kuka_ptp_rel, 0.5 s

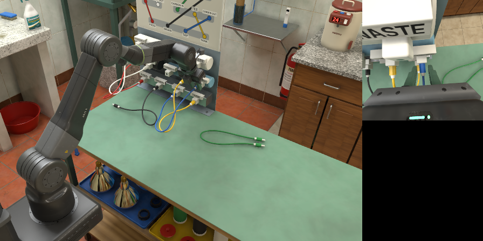R joints 3 49 53 2 51 -4, 795 -92 178, 45 0 -89, 2 -100 0, 29. Torso joints 424. Base. Camera -307 -812 979, 65 47 -60, 60 -80 2

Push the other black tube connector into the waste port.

PTP_REL {A1 0.08, A2 -2.84, A3 2.15, A4 0.18, A5 0.69, A6 -0.38}
GRIP(31.6)
